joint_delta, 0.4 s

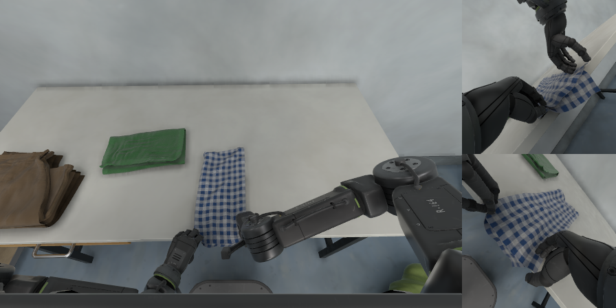R joints 59 28 -116 126 17 -81 101, 288 -37 820, -19 -5 -98, 95 22 -20, 40, tips 13 13 105, 17 66 106, 3 66 105, -10 65 102, -23 67 92. L joints 20 51 -106 120 -69 -68 108, 273 95 818, 52 -22 -83, -76 32 -56, 0, tips 13 -38 102, 19 -47 105, 3 -47 105, -11 -42 102, -24 -44 92. Torso joints 794. Base. Head 0 54. Camera 125 0 1454, 58 0 -81, 0 -100 0

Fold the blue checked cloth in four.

R572437407509523503617499t500501500i500500499m500500500r500500500l499499500 L500500500501500500499500t502487494i498510496m500504498r500499500l500500500 B500500500
